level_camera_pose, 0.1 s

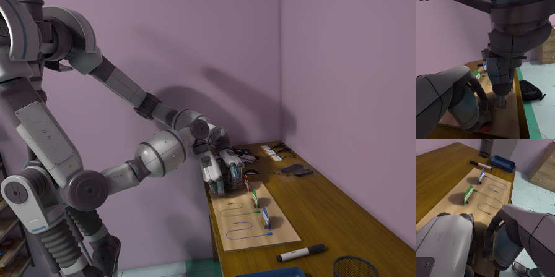R 3 520 1016, 20 95 26, 8 25 -96, 0, tips 22 52 132, 29 64 135, 9 56 78. L 42 520 1027, -12 89 -44, -54 31 78, 0, tips 24 -50 132, 28 -65 136, 9 -54 87. Base. Camera 535, -2 28 96, 100 8 0
R501630504520595526508525404000t500500500i500500500m500500500 L510630507488589456446531578000t500500500i500500500m500500500 B500500500

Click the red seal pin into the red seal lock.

Rt505515492i502485490m500500502 Lt501497500i501505497m500500499
